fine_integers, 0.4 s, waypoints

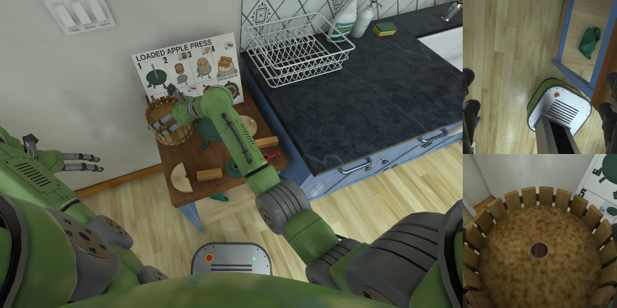R 565 224 1009, 34 73 -60, 91 -42 0, 126, tips 19 -78 144, 18 76 144, -18 76 145, -18 -77 144. L 342 485 987, 15 -3 -99, 49 -87 10, 126, tips 18 74 147, 18 -74 147, -18 -74 147, -18 74 147. Base. Head 0 61. Camera 99 3 1569, 48 0 -88, 1 -100 0
56511,22405,100928,-20632,-13148,-10300,12610,1854,-7798,14376,1842,7628,14416,-1842,7552,14490,-1842,-7691,14426,34155,48540,98656,29624,7864,2049,12610,1842,7402,14656,1842,-7410,14652,-1842,-7409,14653,-1842,7410,14652,0,0,0,64,10634

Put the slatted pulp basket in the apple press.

57904,20709,111306,-20530,-13131,-10447,12320,1847,-4700,15064,1842,3043,15099,-1842,2833,15078,-1842,-3190,15127,34186,48570,98600,29632,7866,2062,12610,1843,7402,14656,1842,-7410,14652,-1842,-7409,14652,-1842,7410,14652,1,-1,0,64,10634
